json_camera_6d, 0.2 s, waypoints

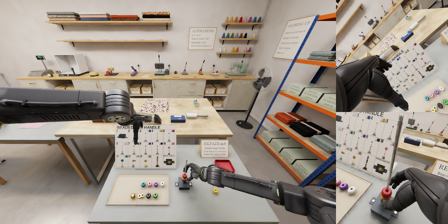R 104 358 636, -50 76 42, -4 -50 86, 37, tips 12 15 104, 20 65 105, 6 64 105, -9 34 55, -18 33 50. L -122 87 463, 0 86 51, 2 51 -86, 81, tips 13 10 103, 18 -89 104, 3 -90 105, -11 -90 102, -24 -88 86. Base. Camera 735, 0 -86 -51
{"right": {"position": [0.104, 0.358, 0.636], "rotation": [-0.863, -0.418, -0.282, -0.039, -0.502, 0.864], "gripper": 0.037, "thumb": [0.012, 0.015, 0.104], "index": [0.020, 0.065, 0.105], "middle": [0.006, 0.064, 0.105], "ring": [-0.009, 0.034, 0.055], "little": [-0.018, 0.033, 0.050]}, "left": {"position": [-0.122, 0.087, 0.463], "rotation": [1.000, -0.011, 0.020, 0.022, 0.506, -0.862], "gripper": 0.081, "thumb": [0.013, 0.010, 0.103], "index": [0.018, -0.089, 0.104], "middle": [0.003, -0.090, 0.105], "ring": [-0.011, -0.090, 0.102], "little": [-0.024, -0.088, 0.086]}, "base": [0.000, 0.000, 0.000]}

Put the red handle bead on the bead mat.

{"right": {"position": [0.101, 0.360, 0.637], "rotation": [-0.867, -0.408, -0.286, -0.046, -0.508, 0.860], "gripper": 0.037, "thumb": [0.012, 0.015, 0.104], "index": [0.020, 0.065, 0.105], "middle": [0.006, 0.064, 0.105], "ring": [-0.009, 0.034, 0.055], "little": [-0.018, 0.033, 0.050]}, "left": {"position": [-0.122, 0.087, 0.463], "rotation": [1.000, -0.012, 0.021, 0.024, 0.507, -0.862], "gripper": 0.081, "thumb": [0.013, 0.010, 0.103], "index": [0.018, -0.089, 0.104], "middle": [0.003, -0.090, 0.105], "ring": [-0.011, -0.090, 0.102], "little": [-0.024, -0.088, 0.086]}, "base": [0.000, 0.000, 0.000]}
